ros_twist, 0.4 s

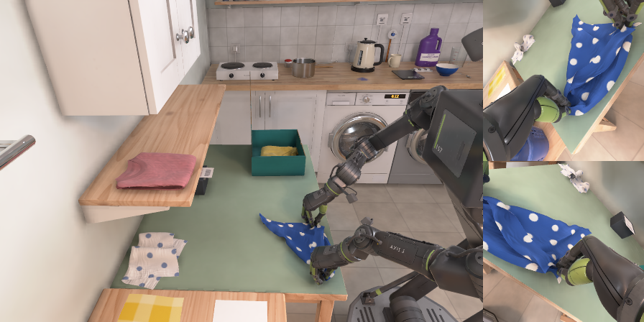R 456 -40 838, 0 1 -100, 99 11 0, 0, tips 14 40 124, 21 50 126, 5 51 125, -12 47 122, -28 49 109. L 457 184 835, -1 1 -100, -91 41 1, 0, tips 15 -39 125, 21 -51 126, 5 -48 125, -12 -47 122, -27 -49 109. Base. Camera 648 851 1625, 6 -86 -51, -100 -5 -3

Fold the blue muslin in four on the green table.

right_twist: {linear: {x: 0.003, y: 0.001, z: 0.004}, angular: {x: 0.00, y: 0.00, z: 0.00}}
right_gripper: {position: 0.000}
right_thumb: {thumb_x: 0.000, thumb_y: 0.000, thumb_z: 0.000}
right_index: {index_x: 0.000, index_y: 0.000, index_z: 0.000}
right_middle: {middle_x: 0.000, middle_y: 0.000, middle_z: 0.000}
right_ring: {ring_x: 0.000, ring_y: 0.000, ring_z: 0.000}
right_little: {little_x: 0.000, little_y: 0.000, little_z: 0.000}
left_twist: {linear: {x: 0.003, y: -0.001, z: 0.000}, angular: {x: 0.00, y: 0.00, z: 0.00}}
left_gripper: {position: 0.000}
left_thumb: {thumb_x: 0.000, thumb_y: 0.000, thumb_z: 0.000}
left_index: {index_x: 0.000, index_y: 0.000, index_z: 0.000}
left_middle: {middle_x: 0.000, middle_y: 0.000, middle_z: 0.000}
left_ring: {ring_x: 0.000, ring_y: 0.000, ring_z: 0.000}
left_little: {little_x: 0.000, little_y: 0.000, little_z: 0.000}
cmd_vel: {linear: {x: 0.000, y: 0.000}, angular: {z: 0.000}}
